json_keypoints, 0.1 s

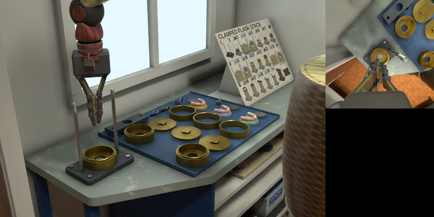R 618 306 157, 2 1 -100, -56 -83 -1, 0. Base. Camera -200 819 568, 68 -63 -38, -69 -73 -3
{"arm": {"points": [615.6, 305.0, 276.5, 623.1, 313.9, 156.7, 612.0, 297.3, 156.4]}, "base": [0.0, 0.0, 0.000]}

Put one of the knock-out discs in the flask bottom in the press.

{"arm": {"points": [615.3, 297.9, 329.7, 633.3, 322.4, 209.8, 599.4, 272.9, 209.6]}, "base": [0.1, 0.0, 0.000]}
